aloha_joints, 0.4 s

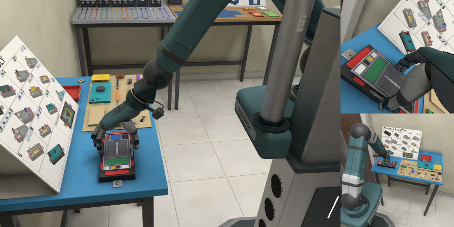R joints -93 34 114 -4 0, 19 554 37, 0 0 -100, -5 100 0, 80, tips 15 -2 124, 21 93 126, 4 95 125. Torso joints 600. Base. Camera -626 481 542, 85 -9 -53, -9 -100 3
[-1.618, 0.588, 1.985, -0.074, -0.004, 0.84, 0.015, -0.002, 0.124, 0.021, 0.093, 0.126, 0.004, 0.095, 0.125, 0.600, 0.000, 0.000, 0.000]

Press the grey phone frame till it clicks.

[-1.624, 0.501, 2.134, -0.135, 0.000, 0.84, 0.015, -0.001, 0.124, 0.021, 0.093, 0.126, 0.004, 0.094, 0.125, 0.600, 0.000, 0.000, 0.000]
